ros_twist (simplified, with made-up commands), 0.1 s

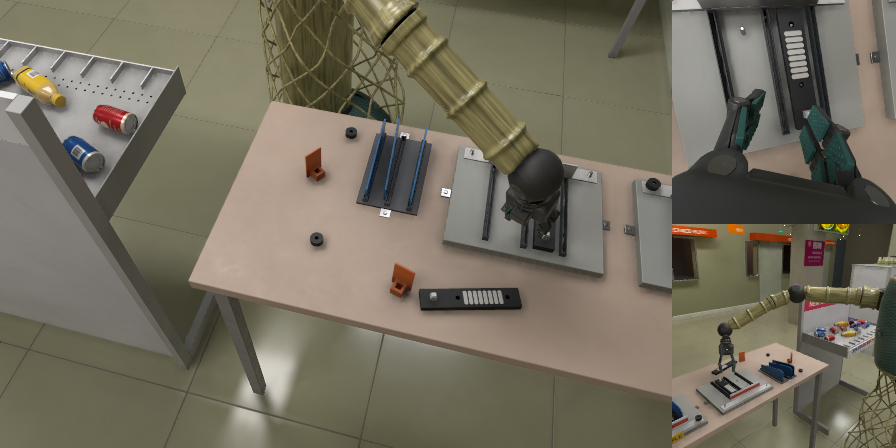R 978 -167 92, -8 39 -92, 96 29 5, 58. Base. Camera 1289 -842 990, -47 31 -83, 54 84 1

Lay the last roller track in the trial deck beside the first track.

twist: {linear: {x: 0.058, y: -0.242, z: 0.004}, angular: {x: 0.25, y: -0.03, z: -1.11}}
gripper: {position: 0.058}
cmd_vel: {linear: {x: 0.000, y: 0.000}, angular: {z: 0.00}}
